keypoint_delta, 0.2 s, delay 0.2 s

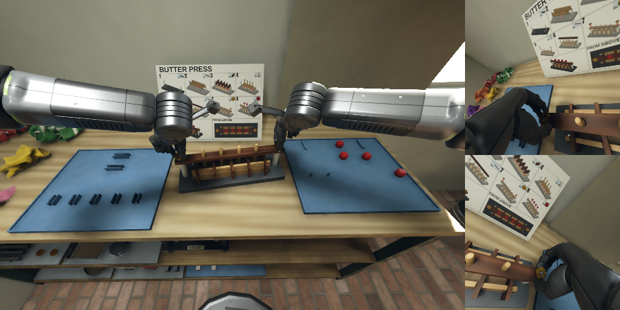R 144 376 413, -1 100 -1, 17 1 98, 18, tips 15 30 124, 24 64 125, 6 63 125, -10 40 61, -21 40 55. L -169 375 366, 0 100 0, 64 0 -77, 19, tips 16 -29 124, 24 -63 125, 6 -63 125, -10 -40 61, -21 -40 55. Base. Head 6 37. Camera 497, -1 72 70, 100 2 0

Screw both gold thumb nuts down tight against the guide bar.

R497499501489501527517500474t502515496i499494499m500495498r500501497l500500498 L498500499472499506531499494t498488497i499506499m500506498r500500496l500500497 B500500500
